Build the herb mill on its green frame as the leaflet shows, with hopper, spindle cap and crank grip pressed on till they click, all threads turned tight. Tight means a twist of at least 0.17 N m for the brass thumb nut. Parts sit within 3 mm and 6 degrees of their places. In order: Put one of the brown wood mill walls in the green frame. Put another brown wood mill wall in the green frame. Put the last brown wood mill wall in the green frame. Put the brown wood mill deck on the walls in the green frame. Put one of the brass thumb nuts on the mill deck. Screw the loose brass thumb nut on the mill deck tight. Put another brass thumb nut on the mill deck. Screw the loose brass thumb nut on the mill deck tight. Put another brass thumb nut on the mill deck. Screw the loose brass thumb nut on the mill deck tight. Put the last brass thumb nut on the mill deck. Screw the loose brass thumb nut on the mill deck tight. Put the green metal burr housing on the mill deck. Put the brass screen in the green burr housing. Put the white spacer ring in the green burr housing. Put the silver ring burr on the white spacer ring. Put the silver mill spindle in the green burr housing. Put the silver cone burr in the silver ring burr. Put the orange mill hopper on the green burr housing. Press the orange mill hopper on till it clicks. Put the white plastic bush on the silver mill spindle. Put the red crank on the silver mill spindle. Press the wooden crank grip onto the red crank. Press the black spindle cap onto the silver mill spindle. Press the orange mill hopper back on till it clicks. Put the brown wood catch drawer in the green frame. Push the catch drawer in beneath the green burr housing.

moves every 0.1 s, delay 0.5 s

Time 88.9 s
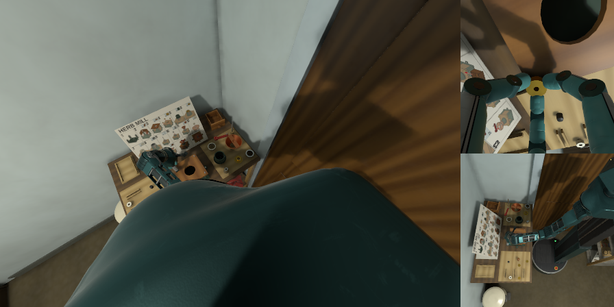C563 R421693329498600502460501408018t500482651i514508650m485509651e465632268

R501498501498555501500
R501498501499555502500
R501499501499556502500
R501498501498556502500
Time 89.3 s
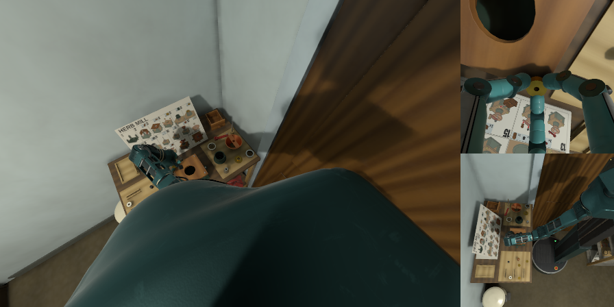C563 R421693329498600503407499462018t500482650i514508650m485509651e455624278

R501498501498556502500
R501499501499555503500
R501499501499555503500
R501498501499556503500
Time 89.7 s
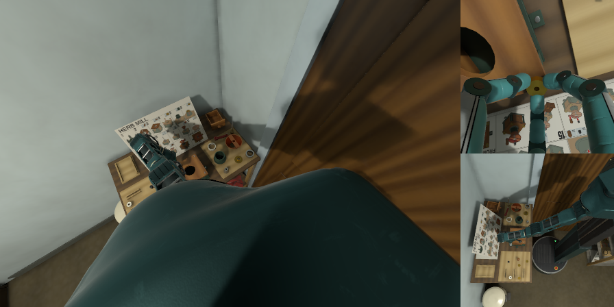C563 R421693329499600503411498546018t500482650i514508650m485509650e449611291

R501499500499556503500
R501499500499556503500
R501498500499556503500
R501498500499555503500
